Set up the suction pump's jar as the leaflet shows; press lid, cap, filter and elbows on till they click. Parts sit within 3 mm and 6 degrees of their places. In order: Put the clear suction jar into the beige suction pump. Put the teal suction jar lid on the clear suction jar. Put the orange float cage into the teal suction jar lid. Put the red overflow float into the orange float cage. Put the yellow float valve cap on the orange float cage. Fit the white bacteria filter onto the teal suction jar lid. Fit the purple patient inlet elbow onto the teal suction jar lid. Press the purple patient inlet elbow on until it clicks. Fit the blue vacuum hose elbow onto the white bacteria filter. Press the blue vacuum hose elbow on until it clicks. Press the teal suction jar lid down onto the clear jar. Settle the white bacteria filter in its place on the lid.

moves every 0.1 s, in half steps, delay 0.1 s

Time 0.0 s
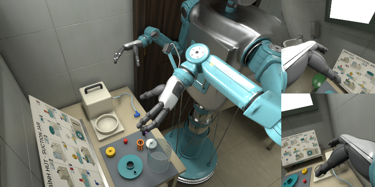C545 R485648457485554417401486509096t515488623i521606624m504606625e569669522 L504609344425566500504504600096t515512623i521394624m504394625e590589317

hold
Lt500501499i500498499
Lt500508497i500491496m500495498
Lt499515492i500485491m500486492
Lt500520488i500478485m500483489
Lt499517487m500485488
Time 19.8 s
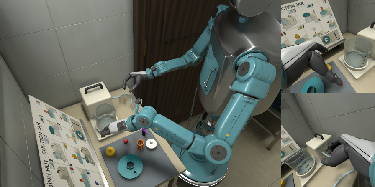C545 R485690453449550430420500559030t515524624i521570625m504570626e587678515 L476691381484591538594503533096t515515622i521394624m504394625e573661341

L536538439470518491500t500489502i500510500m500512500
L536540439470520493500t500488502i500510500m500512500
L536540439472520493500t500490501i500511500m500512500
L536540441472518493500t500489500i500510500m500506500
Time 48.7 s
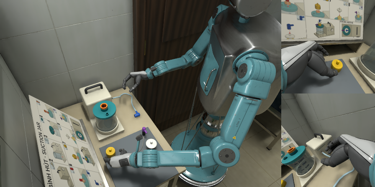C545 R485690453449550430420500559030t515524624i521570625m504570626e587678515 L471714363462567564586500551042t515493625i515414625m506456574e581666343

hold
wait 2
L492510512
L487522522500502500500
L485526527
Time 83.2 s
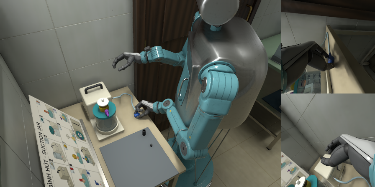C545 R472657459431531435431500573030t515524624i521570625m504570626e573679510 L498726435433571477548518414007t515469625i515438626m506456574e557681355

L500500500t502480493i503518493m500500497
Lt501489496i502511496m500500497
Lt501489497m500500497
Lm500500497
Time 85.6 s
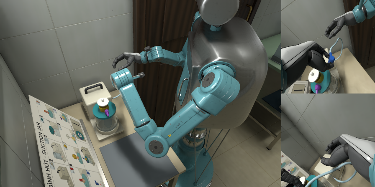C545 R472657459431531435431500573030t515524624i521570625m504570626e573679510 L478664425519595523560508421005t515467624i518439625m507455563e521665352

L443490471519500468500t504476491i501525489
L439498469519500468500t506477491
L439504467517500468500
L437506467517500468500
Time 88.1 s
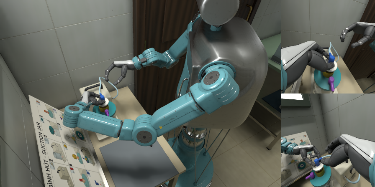C545 R467654426453558433412479543030t515524624i521570625m504570626e544672500 L455672413562562548558506419006t517468624i516438625m507455562e507653357

R478502438516486499500 Lt500483495i503518494
R478510460508492499500 Lt500481493i503521492
R486510481 Lt500479492i504523491
R493502493 Lt500476491i504525489
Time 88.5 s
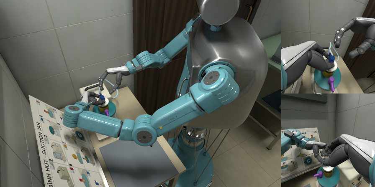C545 R463655412461567437408475530030t515524624i521570625m504570626e533666492 L455672413562562548558506419005t517467624i516438625m507455563e507653357

hold
Lt500477491
hold
hold
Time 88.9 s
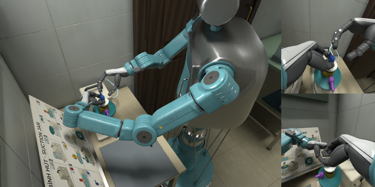C545 R462655411461567437408475530030t515524624i521570625m504570626e533666491 L455672413562562548558506419005t517466624i518438625m507455563e507653357

hold
R500520500 L500502500500496500500
R498536500 L502502500500494500500
R498540500 L502500500500494500500
R500534502
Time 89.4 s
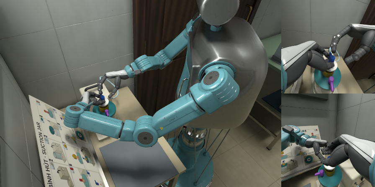C545 R462660411461567437408475530030t515524624i521570625m504570626e535667492 L456672413561562550560505420005t516466624i518438625m507455563e508654356

R500526500 L500502500
R500522500e505502506
R500528500
R500532500m499499500
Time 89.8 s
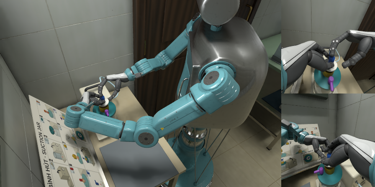C545 R462664411460566436408473530031t515524624i521570625m505570625e537669493 L456672412560562550561505421005t516466624i518438625m507455563e509655356

R500536500
R498536500m498497501 Lt502477491
R498536500
Rm497496502
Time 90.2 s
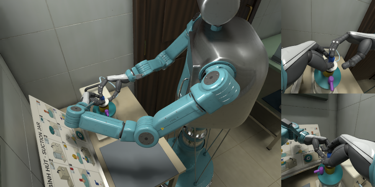C545 R462664411459565436409471530032t515524625i521570625m506572624e538669494 L456672412560562550561505421005t516466624i518438625m507455563e509655356

Rm497495502
hold
R498534500m496494502
R498526500
R498516500m496494501 Lt503478491
R498508498m496494501
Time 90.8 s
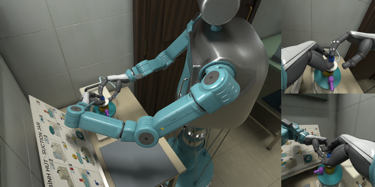C545 R463664411458565436409471530031t515524625i521570625m506571626e538669494 L456672412560562550561505421005t516466624i518438625m507455563e509655356

R500502502m496494500
R515502515
R535506531
R546526544m500496498e536514549 L500498500502500502500
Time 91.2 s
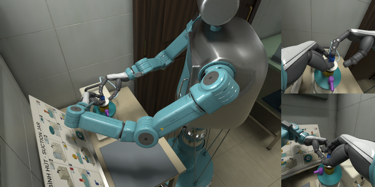C545 R464663412460566436408473530030t515524625i521570625m502569627e538669494 L456672413560562550561505421005t517466624i518438625m507455563e509655356

R546544544m502501499e547518554 Lt502480493i502523490
R528570526m502504499e549518536 Lt502477492i502526489
R507588505m502504500e543518512 Lt502477491
R496580496e530514499 L498498500
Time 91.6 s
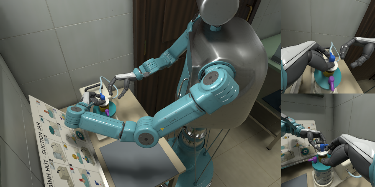C545 R472672420461567437408475530029t515524625i521570625m503567625e547673503 L456672413560562550560506421005t518467624i520438626m507455563e509655356

R496560496m501501500e518510496
R496540496
R498528498
R500512498 L500496500
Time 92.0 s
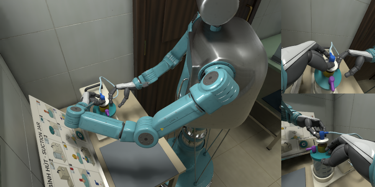C545 R471686420461567437408475530030t515524625i521570625m504569625e552675503 L455672413560562550560506421005t518467624i519439626m507455563e509655356

hold
L498494500
hold
Rm499500501
hold
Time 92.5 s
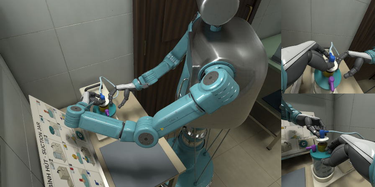C545 R471686419460566436408474530030t515524625i521570625m504569625e552676503 L456672413560562550560506421005t517467624i518439626m507455563e509655356

Rm499500502
R500510500
L498496500500500500500t502482494i501521492
L498498500t501494498i500507498
Rm499501501 L500502500t500501500i500499500
Lt500501500i501499500
Lt500502500i501498500
